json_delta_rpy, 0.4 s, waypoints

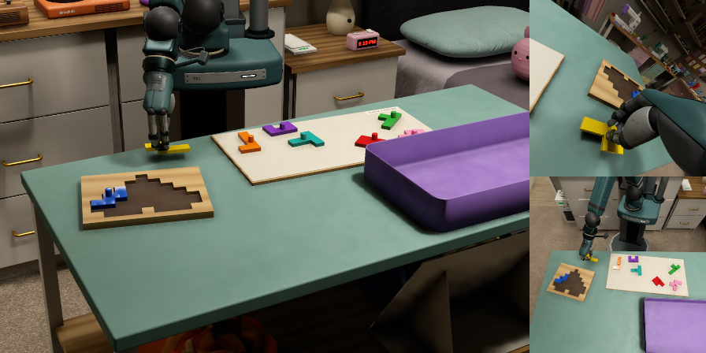R 562 -148 42, 0 0 -100, 95 -31 -1, 4, tips 15 36 124, 24 55 125, 6 56 125. Camera 2045 -248 712, -87 18 -45, 20 98 1

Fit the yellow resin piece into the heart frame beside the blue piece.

{"arm": {"position": {"x": 58.3, "y": -29.4, "z": 33.1}, "rotation": {"roll": -0.1, "pitch": 0.0, "yaw": -0.8}, "grip": 0.00, "thumb": {"thumb_x": 0.7, "thumb_y": 5.4, "thumb_z": -1.5}, "index": {"index_x": -0.9, "index_y": -3.6, "index_z": -1.1}, "middle": {"middle_x": -0.1, "middle_y": -2.3, "middle_z": -1.1}}}
